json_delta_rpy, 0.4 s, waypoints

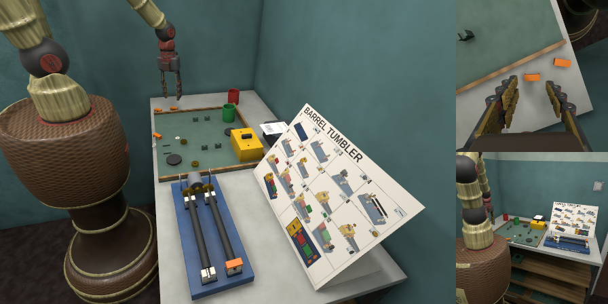R 399 255 86, 0 -1 -100, -95 30 -1, 51. Base. Camera 449 -859 604, 17 77 -62, 98 -18 4

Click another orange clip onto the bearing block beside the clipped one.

{"arm": {"position": {"x": 0.2, "y": -0.5, "z": -61.5}, "rotation": {"roll": 0.6, "pitch": -0.1, "yaw": 0.0}}}
